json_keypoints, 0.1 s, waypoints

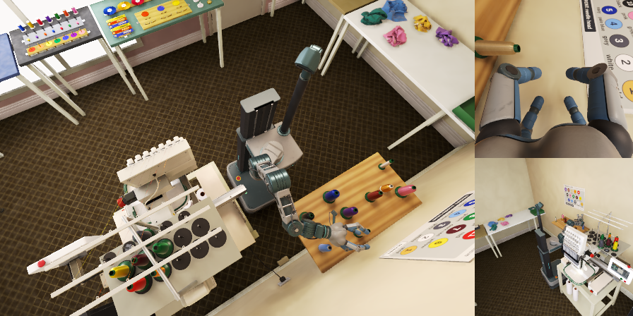R 696 72 215, 60 79 -9, 60 -37 71, 68, tips 0 -44 158, 43 0 157, 0 44 157, -43 0 158. Base. Camera 480 -475 1338, -33 18 -93, 45 89 1
{"arm": {"points": [623.8, -22.9, 226.0, 669.7, 88.6, 183.5, 722.7, 55.7, 245.9], "thumb": [0.0, -43.7, 157.5], "index": [42.9, 0.0, 157.0], "middle": [0.0, 43.6, 157.3], "ring": [-43.1, 0.0, 157.6]}, "base": [0.0, 0.0, 0.000]}

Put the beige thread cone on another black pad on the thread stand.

{"arm": {"points": [636.6, 26.9, 195.7, 670.6, 143.9, 157.0, 726.3, 115.0, 219.2], "thumb": [0.0, -43.6, 157.0], "index": [43.1, 0.0, 157.0], "middle": [0.0, 43.3, 157.2], "ring": [-43.0, 0.0, 157.6]}}
